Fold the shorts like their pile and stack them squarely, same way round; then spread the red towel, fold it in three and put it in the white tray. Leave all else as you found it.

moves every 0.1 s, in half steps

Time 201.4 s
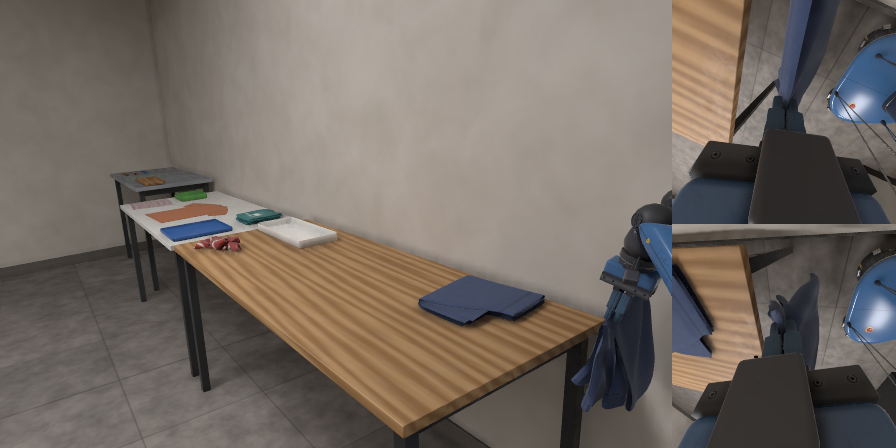C515 R681630519484597518565524428007e720607443 L644630486483597518565525428006e645602401

B513500500
B518500500
B522500500
B525500500
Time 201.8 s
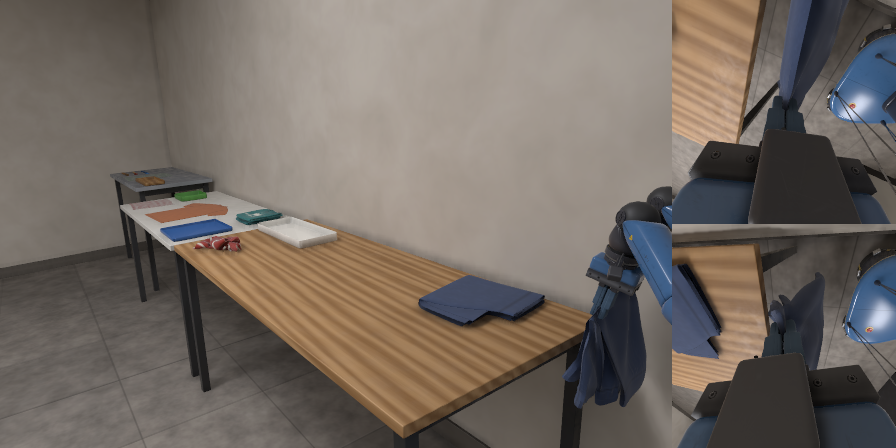C515 R677630525484597518565524428007e716607449 L640630492483597518565525428006e640602407

B528500500
B531500500
B534500500
B535500500
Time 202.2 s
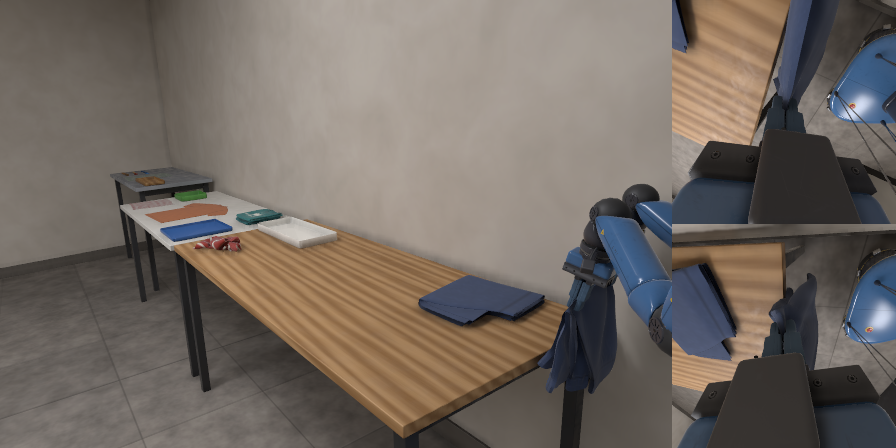C515 R669630538484597518565524428007e708607461 L631630505483597518565525428006e633602418

B536500500
B536499500
B536499500
B535500500
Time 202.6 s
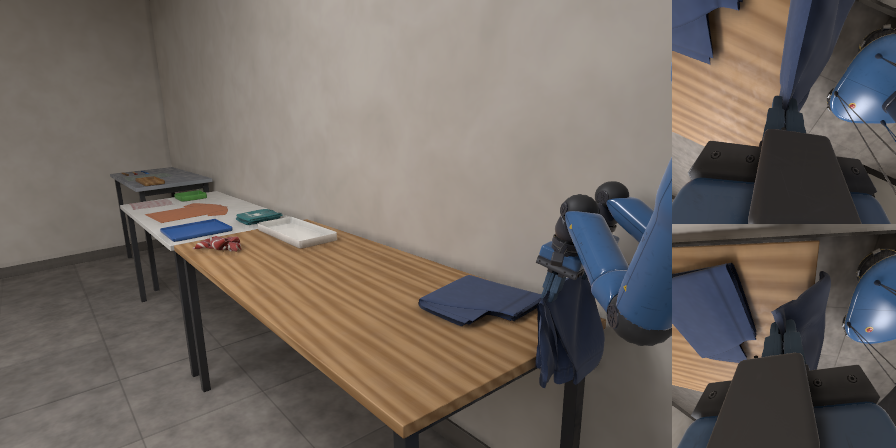C515 R660630552484597518565524428007e700607474 L622630519484597518565525428006e624602432

B533500499
B531500499
B528500500
B525500500
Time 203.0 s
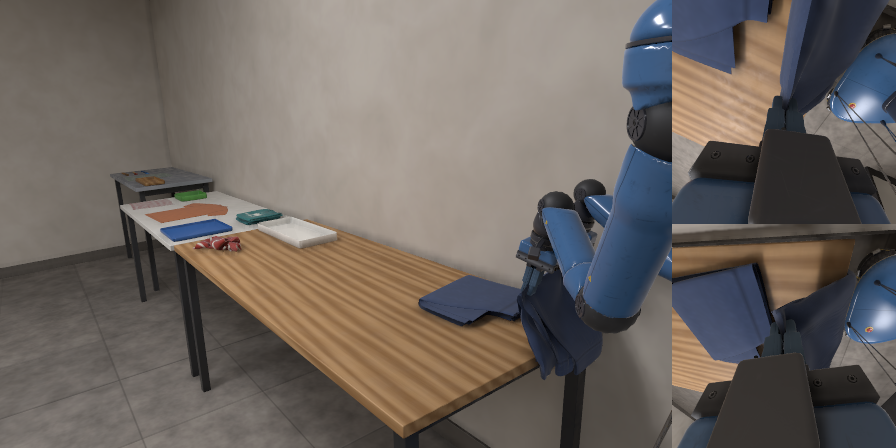C515 R652630564484597518565524428007e692607486 L615630530484597518565524428006e616602444

L501498498500500500500 B522500500
B517500500
B512500500
B508500500
